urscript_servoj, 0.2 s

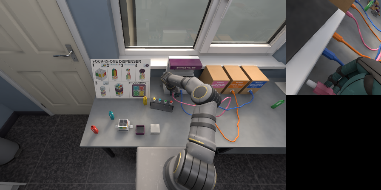R joints 26 70 45 71 -78 72 141, 581 -70 48, 15 14 -98, -17 -97 -17, 9, tips 11 28 104, 20 50 105, 4 49 104. Torso joints 587. Base. Head 0 52. Camera 15 158 773, 61 0 -79, 0 -100 0
servoj([0.4481, 1.2298, 0.7815, 1.2464, -1.3672, 1.2632, 2.4582])
rq_move(225)
set_thumb([0.011, 0.028, 0.104])
set_index([0.020, 0.050, 0.105])
set_middle([0.004, 0.049, 0.104])
set_torso([0.587])
set_base([0.000, 0.000, 0.0000])
set_head([0.0015, 0.9083])

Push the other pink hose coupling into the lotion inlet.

servoj([0.4195, 1.2583, 0.7764, 1.1741, -1.3623, 1.2737, 2.4327])
rq_move(255)
set_thumb([0.015, 0.050, 0.095])
set_index([0.018, 0.038, 0.101])
set_middle([0.005, 0.040, 0.100])
